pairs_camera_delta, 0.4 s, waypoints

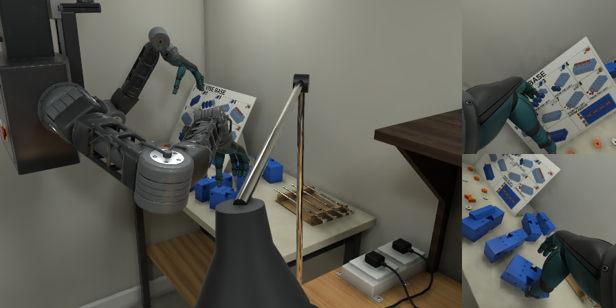R -8 69 1234, 0 94 34, 53 -28 80, 76, tips 15 2 125, 21 92 125, 4 93 125, -12 93 122. L -165 -250 1625, 0 94 34, -83 19 -52, 96, tips 15 12 123, 21 -106 124, 4 -106 125, -13 -107 122. Base. Camera 595, 0 -94 -34

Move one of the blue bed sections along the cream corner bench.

R: position x=+0 y=+10 z=+3 rotation rx=+0.1 ry=+0.1 rz=-0.2 grip=-11 thumb thumb_x=+0 thumb_y=+2 thumb_z=+0 index index_x=+0 index_y=-3 index_z=+0 middle middle_x=+0 middle_y=-3 middle_z=+0 ring ring_x=+0 ring_y=-2 ring_z=+0 | L: position x=+0 y=+0 z=+0
